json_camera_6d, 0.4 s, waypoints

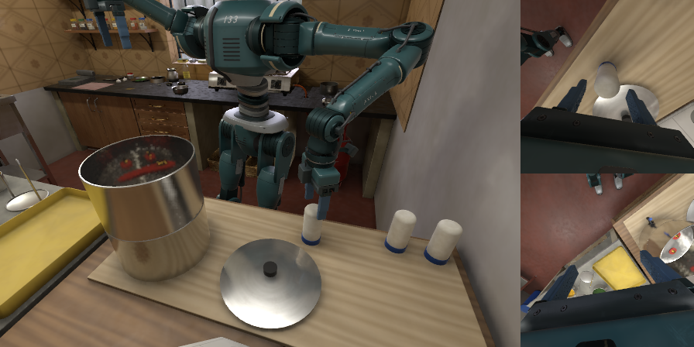R -395 -359 709, 2 85 53, 74 34 -57, 110. L 136 76 640, 2 85 53, 20 52 -83, 70. Base. Camera 542, -2 -85 -53
{"right": {"position": [-0.395, -0.359, 0.709], "rotation": [0.668, -0.409, 0.621, 0.744, 0.343, -0.574], "gripper": 0.110}, "left": {"position": [0.136, 0.076, 0.640], "rotation": [0.979, -0.122, 0.160, 0.201, 0.520, -0.830], "gripper": 0.070}, "base": [0.000, 0.000, 0.000]}

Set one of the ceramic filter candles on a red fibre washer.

{"right": {"position": [-0.395, -0.359, 0.709], "rotation": [0.668, -0.409, 0.621, 0.744, 0.343, -0.574], "gripper": 0.110}, "left": {"position": [0.137, 0.109, 0.663], "rotation": [0.981, -0.123, 0.152, 0.194, 0.516, -0.834], "gripper": 0.070}, "base": [0.000, 0.000, 0.000]}
